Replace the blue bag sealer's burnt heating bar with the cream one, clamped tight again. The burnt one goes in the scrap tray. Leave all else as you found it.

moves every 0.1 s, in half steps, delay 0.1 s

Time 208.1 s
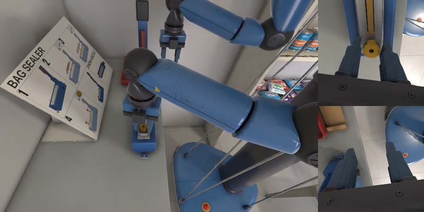C549 R518595396500600500600500504046e593548368 L494606318500600500600500490031e563546278

L500498500500394500500
L500498500500402500500
L500500500502440501500
hold
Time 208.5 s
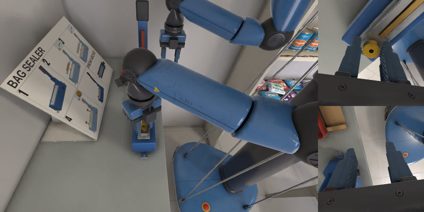C549 R518595396500600500600500504046e593548368 L494606318500600500577500563031e563546278

L503500500500498500500
L502498501500500500468
L500500500
hold
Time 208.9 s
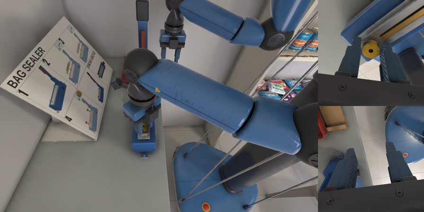C549 R518595396500600500600500504046e593548368 L494606318500600500571500570027e563546278

hold
hold
hold
L500500500498544499500
L500500500498590499500
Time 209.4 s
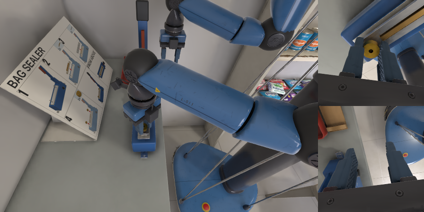C549 R518595396500600500600500504046e593548368 L494606318500600500580500560024e563546278

L500500500500604500500
L500500500500604500500
L500500500500606500500
L500500500500606500500
